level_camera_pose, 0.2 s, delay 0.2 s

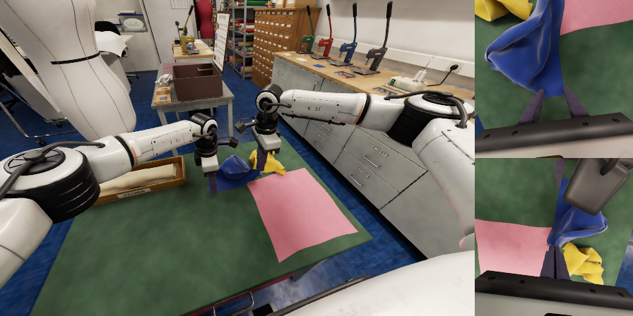R 86 428 408, 0 100 0, -24 0 97, 2. L -94 494 383, 0 100 0, 24 0 -97, 50. Base. Head -17 43. Camera 1298, 0 68 73, 100 0 0
R521607352500600500476500597002 L477624346500600500524500403050 B500500500 E500500

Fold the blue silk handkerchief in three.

R521607352500600500476500597005 L477626346500600502527502404050
